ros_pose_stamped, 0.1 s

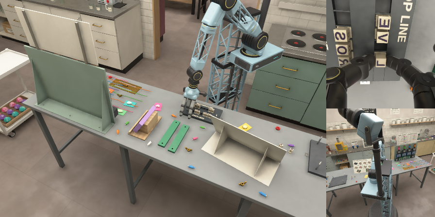R 63 -552 43, 4 -8 -100, 49 -87 9, 12, tips 0 -19 175, 30 94 176, 0 16 178, -30 95 176. Base. Camera 1032 -1433 1192, -62 42 -66, 56 83 -1
pose: {position: {x: 0.0633, y: -0.5522, z: 0.0432}, orientation: {x: 0.966, y: 0.253, z: 0.011, w: 0.042}}
gripper: {position: 0.0120}
thumb: {thumb_x: 0.0000, thumb_y: -0.0190, thumb_z: 0.1754}
index: {index_x: 0.0303, index_y: 0.0943, index_z: 0.1763}
middle: {middle_x: 0.0000, middle_y: 0.0163, middle_z: 0.1776}
ring: {ring_x: -0.0303, ring_y: 0.0947, ring_z: 0.1758}
base: {forward: 0.0000, left: 0.0000, turn_left: 0.000}

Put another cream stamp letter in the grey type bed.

pose: {position: {x: 0.0631, y: -0.5526, z: 0.0420}, orientation: {x: 0.966, y: 0.253, z: 0.012, w: 0.043}}
gripper: {position: 0.0000}
thumb: {thumb_x: 0.0000, thumb_y: -0.0150, thumb_z: 0.1744}
index: {index_x: 0.0303, index_y: 0.0941, index_z: 0.1763}
middle: {middle_x: 0.0000, middle_y: 0.0113, middle_z: 0.1756}
ring: {ring_x: -0.0303, ring_y: 0.0948, ring_z: 0.1757}
